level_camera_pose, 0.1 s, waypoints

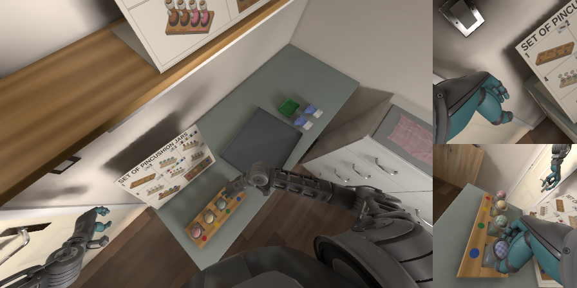R 85 779 44, 0 100 1, -91 0 -41, 50, tips 15 13 124, 24 78 125, 6 78 126, -10 43 56. L -449 661 -69, -2 100 0, 58 1 -82, 29, tips 15 -25 124, 24 -69 125, 6 -69 126, -10 -40 66. Base. Head -19 69. Camera 870, 0 93 36, 100 0 0
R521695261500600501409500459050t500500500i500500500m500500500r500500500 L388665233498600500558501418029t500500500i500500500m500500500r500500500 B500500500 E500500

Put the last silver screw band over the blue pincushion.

R521695261501600501409501459058t500495500i500505500m500505500 Li500500501 B500500499 E505499
